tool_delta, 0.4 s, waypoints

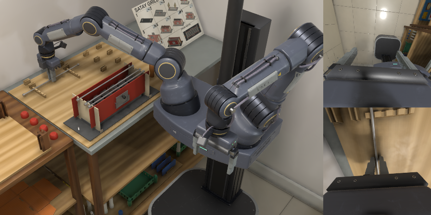R -494 1150 1568, 1 100 0, 76 0 -65, 12. L 167 902 833, 0 100 0, -77 0 64, 110. Base. Camera 1178, 1 64 76, 100 -2 0

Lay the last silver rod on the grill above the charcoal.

R500500500500500500488 L500500500 B500500500
